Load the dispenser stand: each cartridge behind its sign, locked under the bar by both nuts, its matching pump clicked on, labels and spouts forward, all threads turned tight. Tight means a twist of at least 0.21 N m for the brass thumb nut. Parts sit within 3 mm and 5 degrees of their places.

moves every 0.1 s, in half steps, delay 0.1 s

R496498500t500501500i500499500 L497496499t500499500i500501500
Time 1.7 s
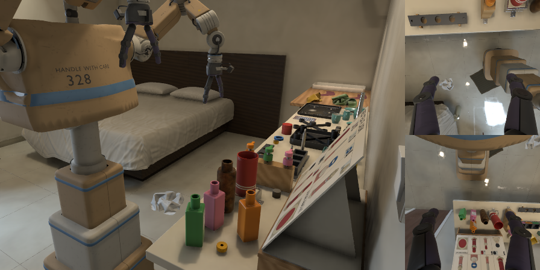C520 R456516455500600500551500586126t500426646i500574647e401448429 L512560544500600500449500414126t500575646i500426647e477462579

R488498490t500512500i500488500 L497500499t500488500i500512500
R480498477 L496504500i500512500
R463498456t500511499i500489499 Lt500489500i500511500
R449498436t500507499i500490499 Lt500493500i500511500
R437498422t500506500i500489500 Lt500494500i500511500
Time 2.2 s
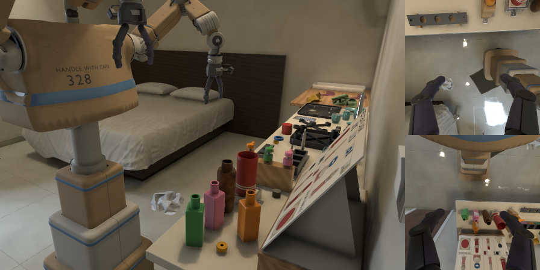C520 R451516449500600500551500586105t500439646i500560647e399447423 L512561545500600500449500414106t500561646i500439647e477462579

R432498415t500505500i500488500 Lt500495500i500511500
R428498413t500506500i500488500e437492422 L497498499t500494500i500511500
R428498413t500507500i500488500 Lt500493500i500511500
R427498411t500508500i500488500 Lt500492500i500511500
R428498408t500508500i500495500 Lt500492500i500511500
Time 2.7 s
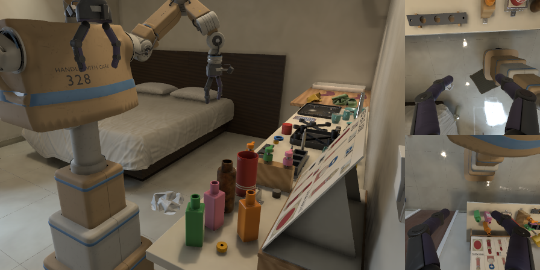C520 R434516426501600501551499586078t500449646i500543647e384444399 L512561544500600500449500414079t500551646i500456647e477463579

R433498417t500508500i500495500 Lt500492500i500512500
R441496429t500508500i500497500e439508470 Lt500492500i500512500
R456496446t500508500e455504484 Lt500493500i500505500
R472498465t500503500i500490499e474502493 Lt500489500i500505500
R484498481t500517497i500470492 Lt500488500
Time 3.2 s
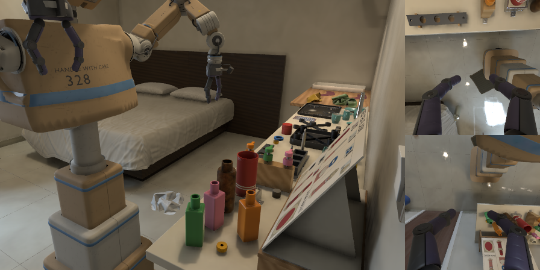C520 R420516407500600501551499586059t500461646i500536647e366447387 L512561544500600500449500414053t500539647i500470647e477463579

Rt500508499i500490498 L498498501t500496499i500509498
Rt500500501i500509501 Lt500483495i500528490
Rt500493502i500518504 Lt500492498i500510497
Lt500481495i500519493
R496498500t500498500 Lt500506503i500484505
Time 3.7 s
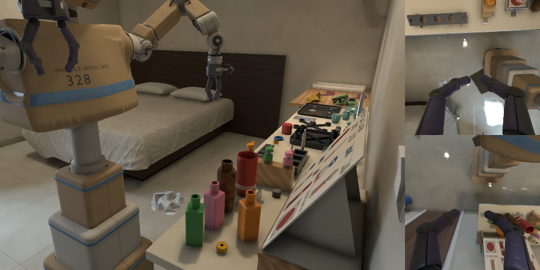C520 R419516406500600500551500586051t500465646i500533646e364447386 L512561544500600500449500414017t500521644i500488642e478463579

Lt500508503
R493496499 L495494498
hold
L496494500
hold
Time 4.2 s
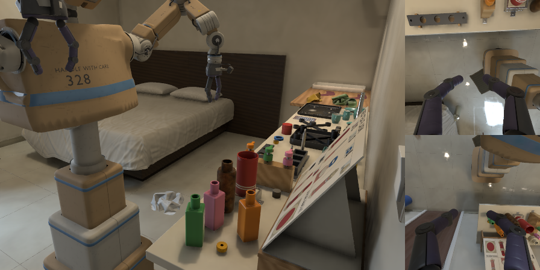C520 R418516406500600500551500586055t500464646i500535647e364447386 L512561544500600500449500414037t500527646i500474647e477462579

hold
hold
L496498502500498500500
L497498504497492499500
L499498507493482499500
L500500509489472501500
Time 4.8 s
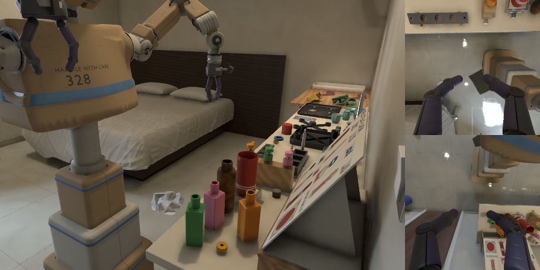C520 R418516406500600500551500586055t500464646i500535647e364447386 L512561545500600499453499412038t500528646i500473647e477463580

L502502513486464503500
L502506513482456504500
L498510510478446506500
L495516503474440511500
L492524493470436517500
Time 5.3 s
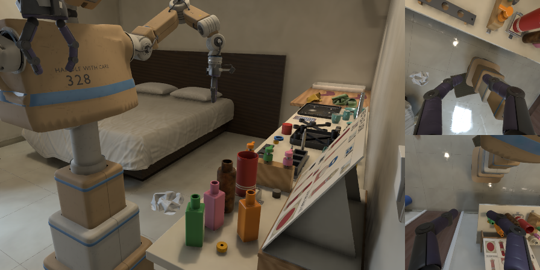C520 R418516406500600500551500586055t500464646i500535647e364447386 L513563547500598482492482402038t500528646i500473647e474471591

L490530480469436522500
L489534463468436529500e500594545
L483538444465436537500e506610535
L479538421466442544500e516616519
L472532393465448551500e528622498
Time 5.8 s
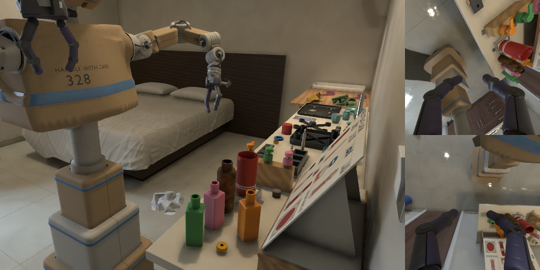C520 R418516406500600500551500586055t500464646i500535647e364447386 L510573537494587451554462425038t500528646i500473647e472494605

L465522374470456557500e538620477
L456512355474466561500e552612452
L446498339480476563500e561600428
L433484332489486563500e567584405
L423472337500496560500e571560385
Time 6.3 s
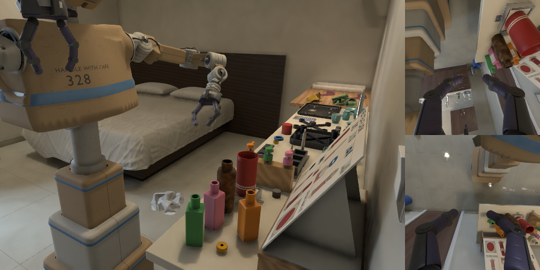C520 R418516406500600500551500586055t500464646i500535647e364447386 L499576499472564428589489455038t500528646i500473647e483524596

L407462343511502555500e572534369
L396456355520508546500e567508356
L388456376530512534500e556482350
L388464399538512524500e545458347
L391472418546510511500e530436347
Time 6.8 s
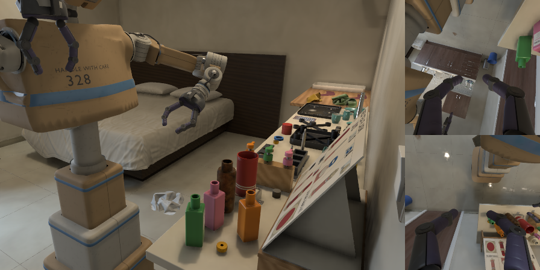C520 R418516406500600500551500586055t500464646i500535647e364447386 L473567462443557441582534454038t500528646i500473647e501531561

R496498500 L403486443549506500500e512424356
L416496461552502488500e493410363
L432506475552496479500e480404372
L454512489546490471500e465408392
L474516497541486466500e456416406
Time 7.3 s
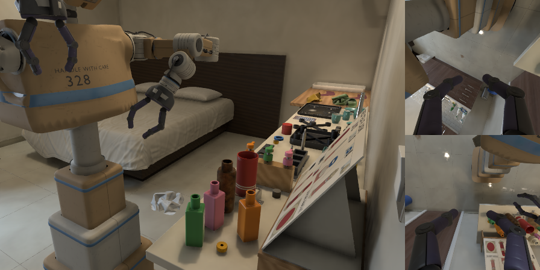C520 R418516405500600500551500586055t500464646i500535647e364447387 L451567450447581474584546472038t500528646i500473647e503510524

L490518503535484463500e449420418
L503518505530482461500e443426430
L514512506524480462500e442434441
L521508506518480464500e446446453
L521506507514482469500e451456464
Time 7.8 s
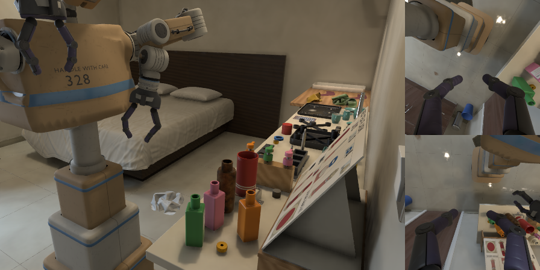C520 R418516405500600500551500586055t500464646i500535647e364447386 L452572450480598494598519497038t500528646i500473647e489490503

L521502507509486473500e459470471
L518498505506490479500e470480479
L511498504503492488500e478486486
L504498505501496493500
L502498504
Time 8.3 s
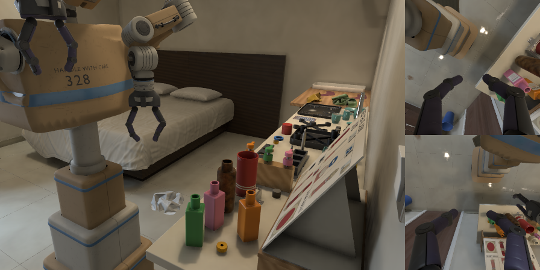C520 R418516405500600500551500586055t500464646i500535647e364447386 L457573451500600500600500509038t500528646i500473647e480482496

L499498503
hold
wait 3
L501498506
hold
hold
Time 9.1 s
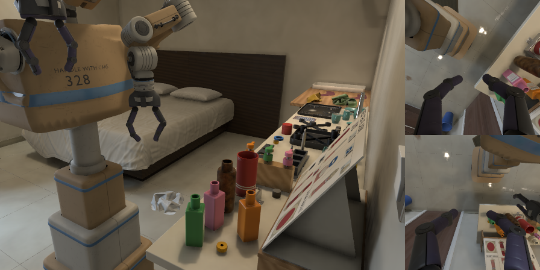C520 R418516405500600500551500586055t500464646i500535647e364447386 L458573452500600500600500509038t500528646i500473647e480481496

hold
B501500500
B506501500
B513501500
B520502500
L503500501 B527503500
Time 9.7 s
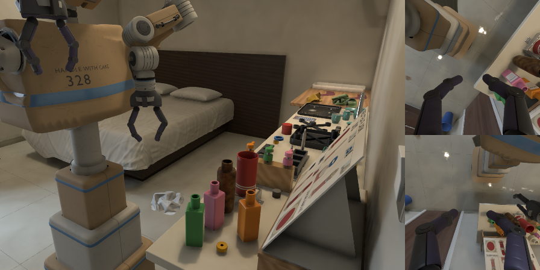C520 R420516404500600500551500586055t500464646i500535647e366447385 L460573451501600500600499508038t500528646i500473647e482481495

B533503500
B537503500
B542504500
B544505500
B545505500
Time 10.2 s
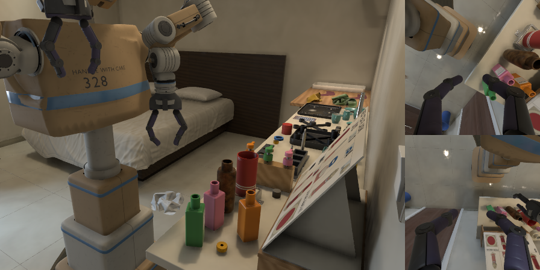C520 R436516396500600500551500586055t500464646i500535647e383447378 L476573443500600500600500509038t500528646i500473647e498482488

B544504500
B543504500
L497496504500500500500 B541504500
L499498503 B537504500
B532503500
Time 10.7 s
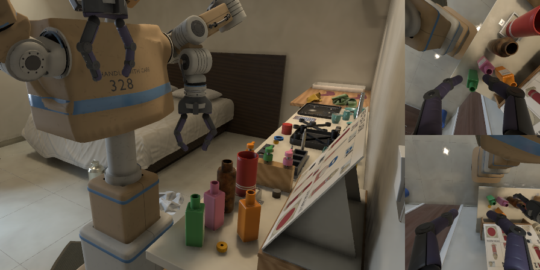C520 R458516387500600500551500586055t500464646i500535647e403447368 L497573433500600500600500509038t500528646i500473647e519481478

B526503500
B519502500
B512501500
B506500500
hold
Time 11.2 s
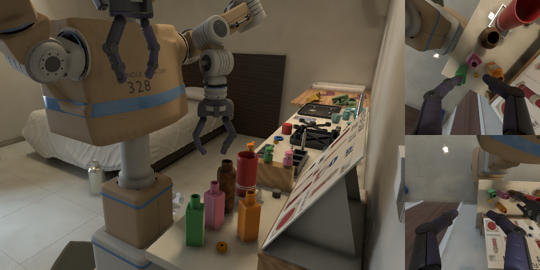C520 R469516382500600500551500586055t500464646i500535647e414447363 L509573428500600500600500509038t500528646i500473647e531481473

hold
hold
hold
L502518504
L502540504500502500500
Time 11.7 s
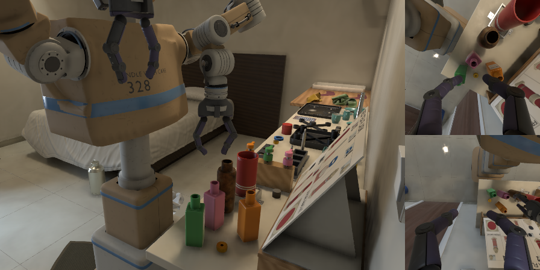C520 R469516381500600500551500586055t500464646i500535647e415447363 L509573428500600500600500509038t500528646i500473647e531482473

L504560503500504500500
L504572505500504500500
L504564507
L503544505
L502524504
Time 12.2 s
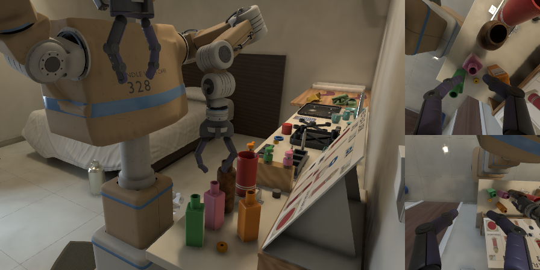C520 R469516381500600500551500586055t500464646i500535647e415447363 L510588428500600501600500506038t500528646i500473647e533492469

L499508503
hold
hold
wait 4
L502496504
hold
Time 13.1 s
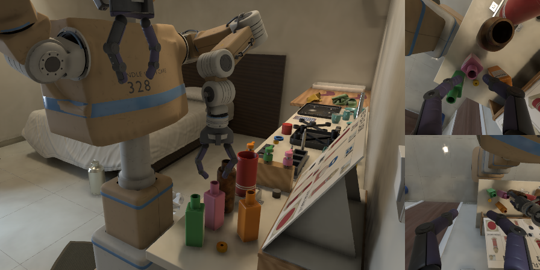C520 R469516381500600500551500586055t500464646i500535647e415447363 L510592428500600500600500506038t500528646i500473647e533495469

L499498503
hold
L499500503
L499510503
L496524502497500499500
L496532502
L499532503
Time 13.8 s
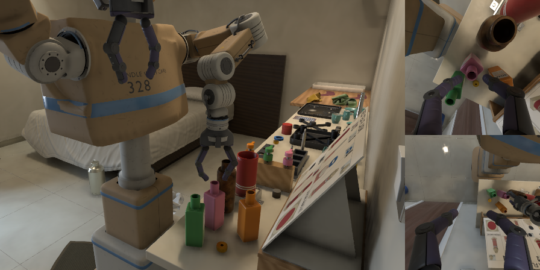C520 R469516381500600500551500586055t500464646i500535647e415447363 L510595428500600500600500506038t500528646i500473647e533496468

L499526503
L499520503
hold
L499502503
hold
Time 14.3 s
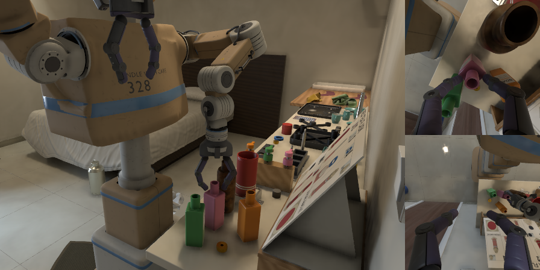C520 R469516381500600500551500586055t500464646i500535647e415447363 L510602428500600500600500506038t500528646i500473647e533501467

hold
Lt500493500i500506500
Lt500497499i500503499
Lt500491497i500513496
Lt500495500i500505500
Lt500497501
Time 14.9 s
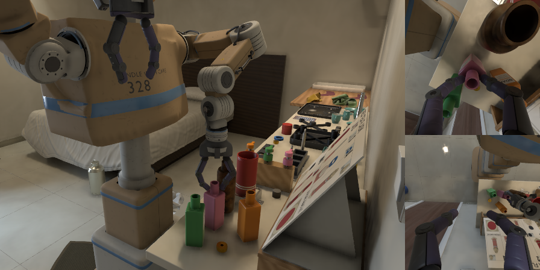C520 R469516381500600500551500586055t500464646i500535647e415447363 L510602428500600499600500506024t500521645i500480645e533502467

Lt500499500i500502500
Lt500492496i500516494
Lt500484492i500526488
Lt500482492i500527487
Lt500481492i500528487
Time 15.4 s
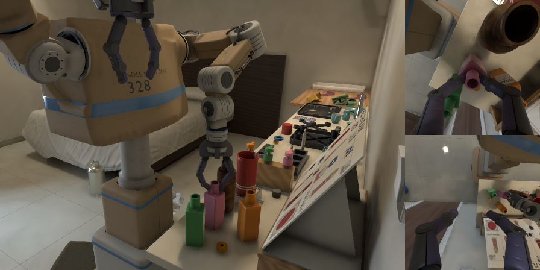C520 R469516381500600500551500586055t500464646i500535647e415447363 L510602428500600499600500506019t500518645i500482645e533502467

hold
Lt500481492
hold
L499492503
L499476503
L499454503e498466505
L499426503e500444513
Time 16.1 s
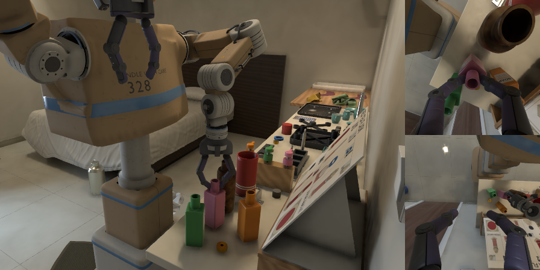C520 R469516381500600500551500586055t500464646i500535647e415447363 L510599428500600499600500506019t500518645i500483645e533500467

R498500505t500505500i500495500 L499400503e499430521
R506514513500494500500 L499386503e497426526
R514534520500486500500t500505500i500495500 L500378504e491426527
R528562531500476500500t500505500i500495500 L504376509e490424534
R535582541500466500500t500511497i500485496 L508382521e492428542
